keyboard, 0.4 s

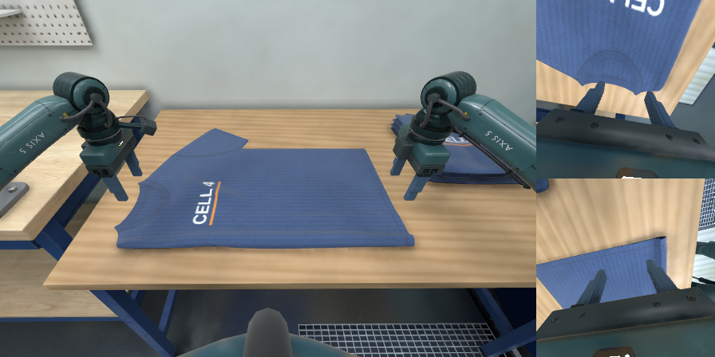R 305 382 410, 0 100 0, 0 0 -100, 70. L -314 383 409, 1 100 0, 0 0 -100, 70. Base. Head 0 42. Camera 1290, 0 67 74, 100 0 0

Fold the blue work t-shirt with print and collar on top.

B 65 0 0.0
